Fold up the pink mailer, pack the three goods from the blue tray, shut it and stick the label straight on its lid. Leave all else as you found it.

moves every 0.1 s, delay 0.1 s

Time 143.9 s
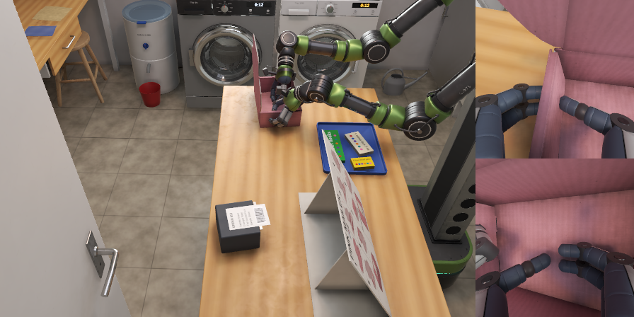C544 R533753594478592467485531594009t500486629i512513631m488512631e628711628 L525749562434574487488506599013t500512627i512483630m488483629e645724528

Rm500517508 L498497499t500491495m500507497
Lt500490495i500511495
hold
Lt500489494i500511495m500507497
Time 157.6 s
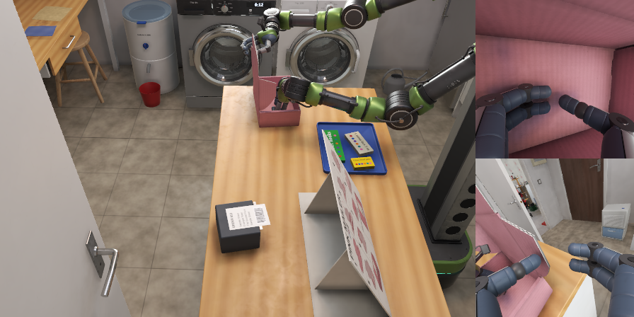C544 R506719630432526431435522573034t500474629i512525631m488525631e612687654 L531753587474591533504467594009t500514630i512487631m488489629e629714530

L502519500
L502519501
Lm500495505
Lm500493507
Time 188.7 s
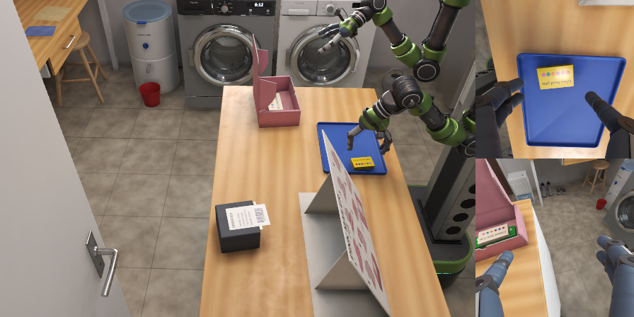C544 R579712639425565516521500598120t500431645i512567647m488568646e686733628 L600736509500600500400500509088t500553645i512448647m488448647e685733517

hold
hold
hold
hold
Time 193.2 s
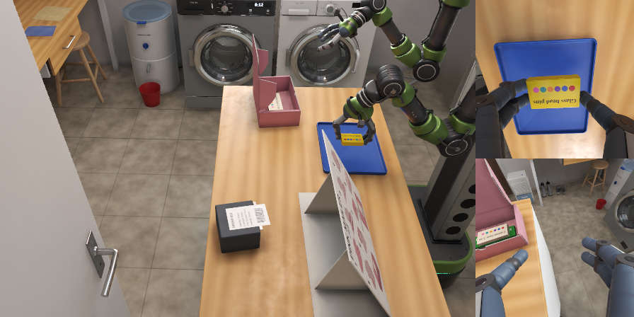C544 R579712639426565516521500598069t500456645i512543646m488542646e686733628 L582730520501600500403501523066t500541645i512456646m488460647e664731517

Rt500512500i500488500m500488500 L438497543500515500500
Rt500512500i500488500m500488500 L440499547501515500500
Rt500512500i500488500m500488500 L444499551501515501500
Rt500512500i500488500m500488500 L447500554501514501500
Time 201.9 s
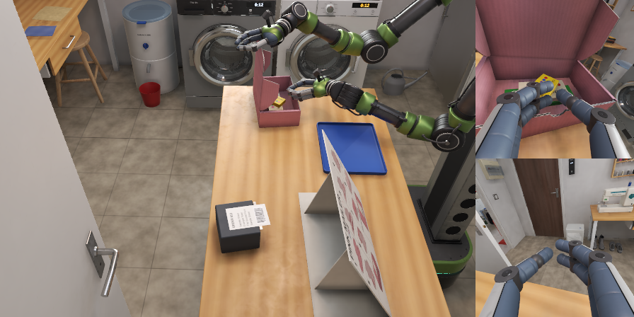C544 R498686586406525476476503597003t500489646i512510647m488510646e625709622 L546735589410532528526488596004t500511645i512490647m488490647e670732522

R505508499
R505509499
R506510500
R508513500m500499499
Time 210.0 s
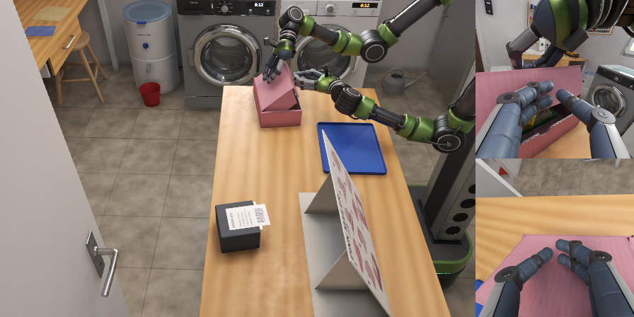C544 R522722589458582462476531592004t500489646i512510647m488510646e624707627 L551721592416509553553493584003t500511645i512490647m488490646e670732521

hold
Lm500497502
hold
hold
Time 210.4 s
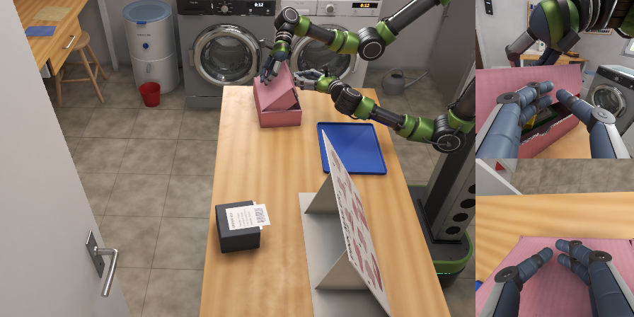C544 R521723589459583462477531592004t500489646i512510647m488510646e623707627 L551721592416509554553493584004t500511645i512490647m488490647e670732521

hold
Rm500499501
R502499500
hold
Lm500498500
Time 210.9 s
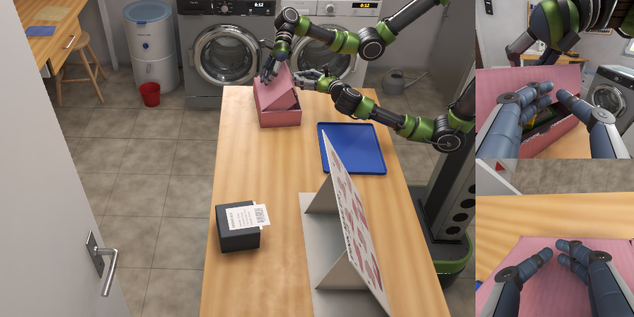C544 R522723589458583462477531592004t500489646i512510647m488510647e624707627 L551721592416509554553493584004t500511645i512490647m488490647e670732521

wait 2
R503500499 L501504500500499501500
R504501500m500500499 L502508500500499502500
R505502500500499500500 L502512501500499503500
R505503500 L501512501500499503500
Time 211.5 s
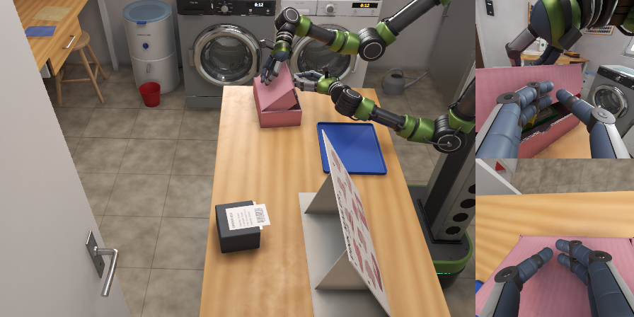C544 R522723589459583462476530592004t500489646i512510647m488510647e624708627 L551723592415507553552494585004t500511645i512490647m488490646e671732521

R505503500 L500512501499499502500
R504503500500499500500 L499512500
R504503500 L498512500500499501500
R504503500 L498512500
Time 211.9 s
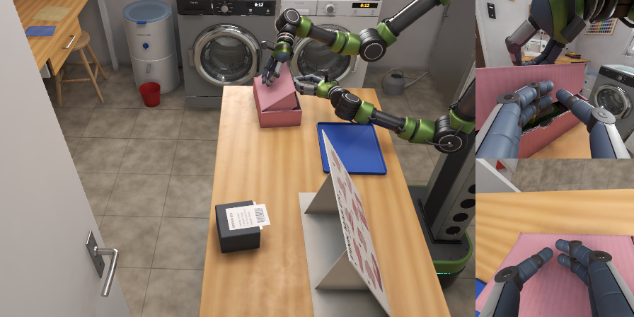C544 R523724589459583462475530592004t500489646i512510647m488510646e625708627 L551727592415506552552496586004t500511645i512490647m488490646e671732521

R505504500 L499511500
R506506501 L502509500
R507509501 L505506500
R508511501 L507503501
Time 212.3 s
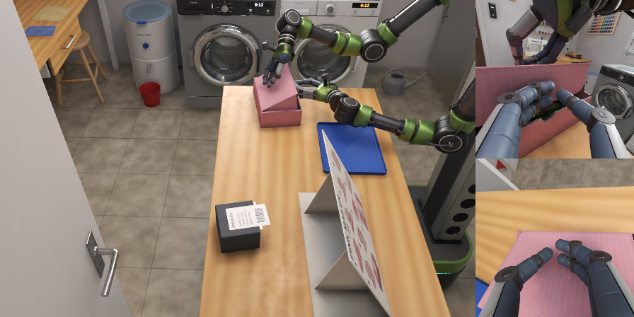C544 R524726589459582461475530592003t500489646i512510647m488509645e626710627 L551731592414506551551496586003t500511645i512492646m488490646e672732521

R507509500m500501501 L506500501m500498501
Rm500502502 Li500497501
Rm500503502
Rm500504503 Li500496502
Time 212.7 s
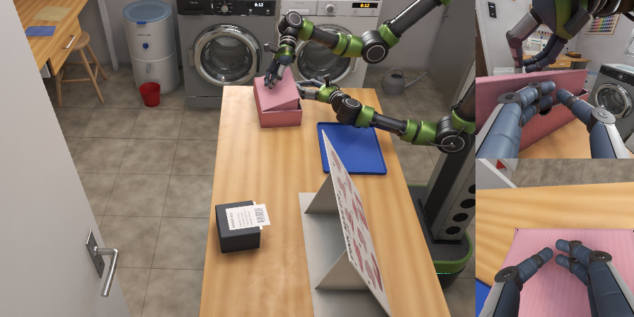C544 R526727589458582461475530592002t500489646i512510647m488507645e628711627 L553732592414506551551495586003t500511645i512492646m488490646e673732520

L499498499
Rm500505503
Rm500506503 L508495499i500496502m500498502
L525490499i500495502
R504504499m500507503 L540484495
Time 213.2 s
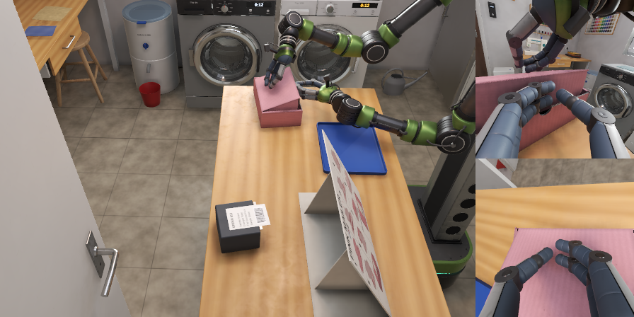C544 R526728589459583461475530592002t500489646i512510647m488508646e628711627 L554731592414506551551496586004t500511645i512490647m488490647e676732519

R507504498 L546479487i500500499m500499500
R510505498m500507502 L544476478i500502499m500501499
R512506498m500506502 L539475471
R510507499m500505501 L530479474m500501499
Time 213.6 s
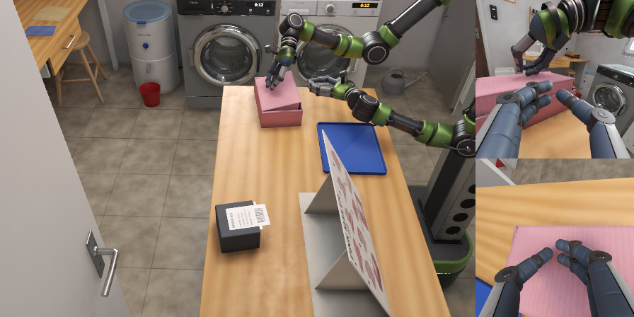C544 R528729589459583461475530592004t500489646i512510647m488511647e630713627 L569724587414506551551496586005t500511645i512489647m488489648e690733514

R507510499 L517487483m500501499
R504512500
R502513500m500502501
R502511500 L501499500
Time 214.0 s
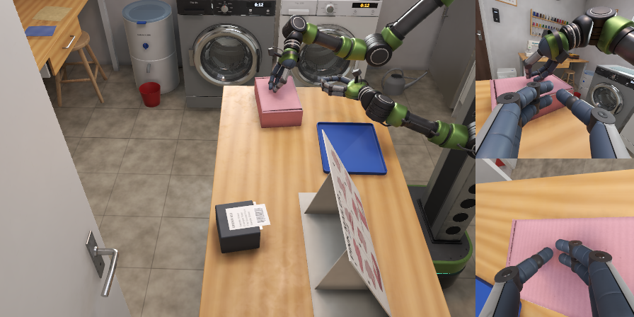C544 R530732589459583461475530592005t500489646i512510647m488512647e632714627 L575720581414506551551496586004t500511645i512490647m488490647e695732513

R502508499500500499500m500502501
R506499502500500499500
R512483508500500500500
R516467514500500502500m500506503
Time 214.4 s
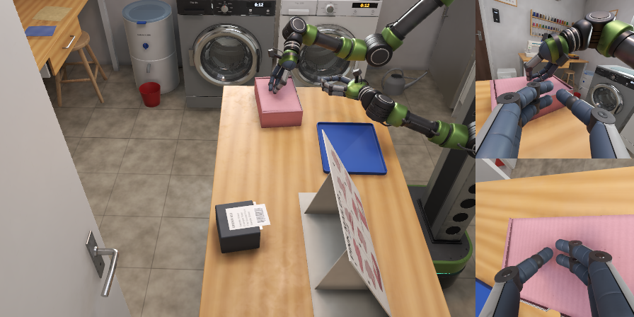C544 R531733589459583462475530592003t500489646i512510647m488509646e633715627 L575720582414506551551496586004t500511645i512490647m488490646e695732513

R519454518500500503500m500501501
R517460516500500503500m500498499
R511475510
R505490504
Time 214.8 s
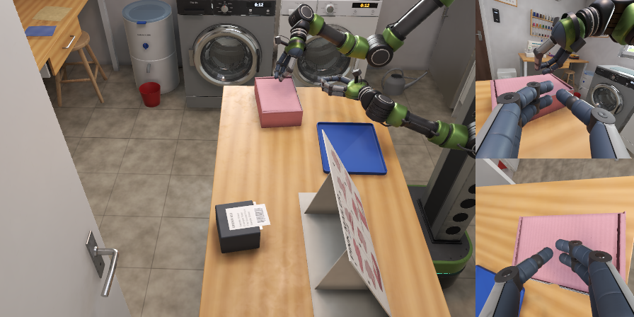C544 R536719595456581462474530592005t500489646i512510647m488512647e634716629 L575720582414505551551496586004t500511645i512490647m488490646e695732513

Rm500499500
Rm500499500
hold
hold
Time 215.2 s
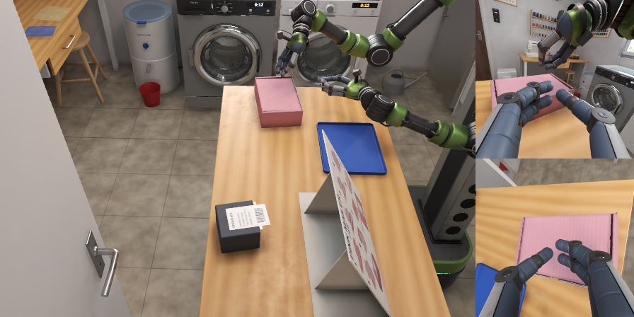C544 R537718595456581462474530592004t500489646i512510647m488510647e634716629 L575720582414506551551496586004t500511645i512490647m488490646e695732513

hold
R501499500 L502499500
R501498500
hold
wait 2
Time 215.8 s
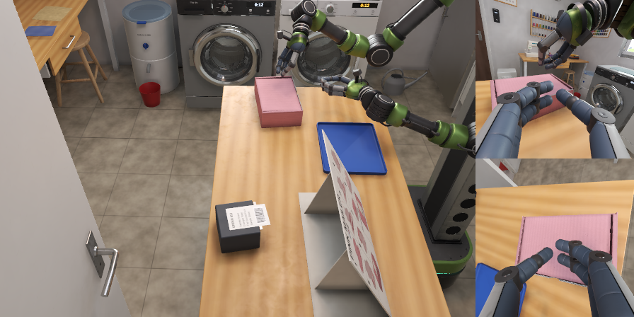C544 R537718595456581462474530592004t500489646i512510647m488510647e634716629 L575720582414506551551496586004t500511645i512490647m488490646e695732513

R493499496503495510500t500496500i500504500m500504500 L490482484503500498500
R484498493507490521500t500489500i500511500m500511500 L479465468505500496500
R479498490510487529500 L471452454506499495500
R478497489510486531500i500508500 L471450449506499495500
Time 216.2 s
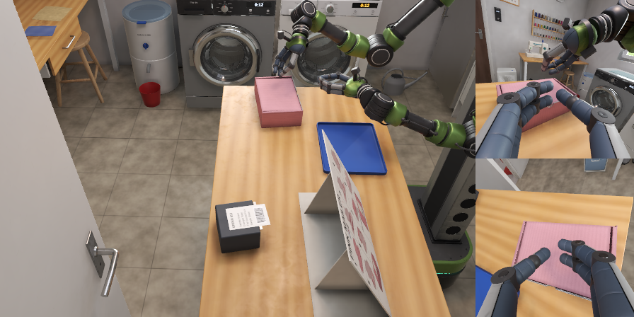C544 R532717593445574462461517591020t500481646i512517647m488518647e634716628 L569711573415506552551490585004t500511645i512490647m488490646e690733516

R479497489511486531500 L475450446505499495500
R481496488511485531500 L480451443503499495500
R483495487511485531500 L487453440501499494500
R486495486511484531500 L493455437500498494500
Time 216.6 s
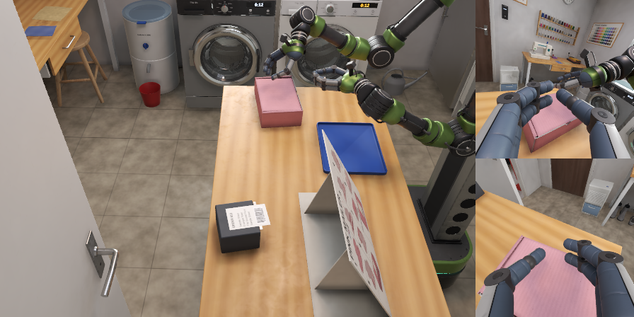C544 R524716589427556459445488582026t500478646i512521647m488521647e635716627 L561694554415510551549483585004t500511645i512490647m488490646e676733516

R489495485512484531500 L499458435498497494500
R492495484512483530500 L504461433496496494500
R495495482512483530500 L510465432494495493500
R497496481512483529500 L515469431492495492500
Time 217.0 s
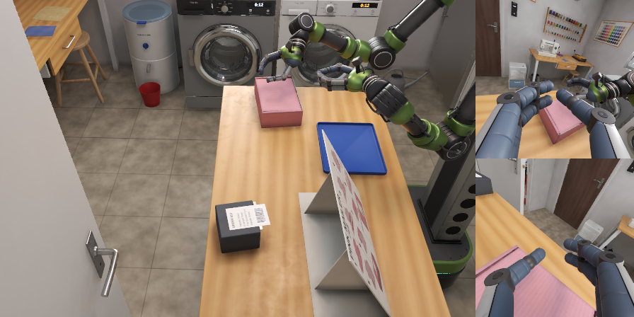C544 R520714584420534450440456567026t500478646i512521647m488521647e636717626 L561680530414518548545482588004t500511645i512490647m488490646e663730510

R500497481513482529500 L520472431491494491500
R502498481513482528500 L522476435491493491500
R504499480513481528500 L517483455493495494500
R507500480513481528500 L510491477496497497500
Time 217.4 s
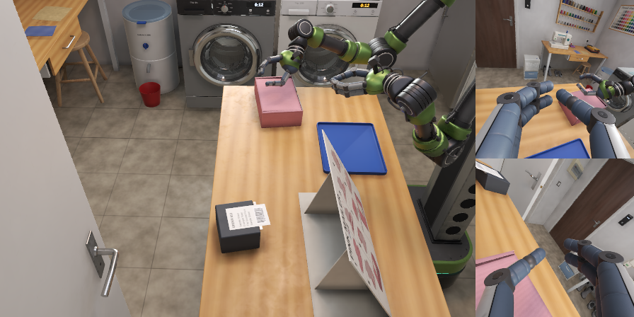C544 R520713576424516437448428545026t500478646i512521647m488521647e636717624 L568672508414531539537487592004t500511645i512490647m488490646e654726498

R509503481514481528500
R512505481514481527500
R513507481514480526500 L501499502
R515508480514479526500
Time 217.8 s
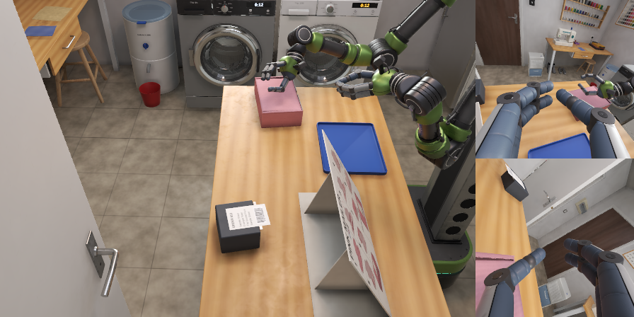C544 R524714569437504422467408521026t500478646i512521647m488521647e636717623 L568672506413532538536488592004t500511645i512490647m488490646e653725496

R516509480515479526500
R516509482514481525500
R512506488510486517500
hold
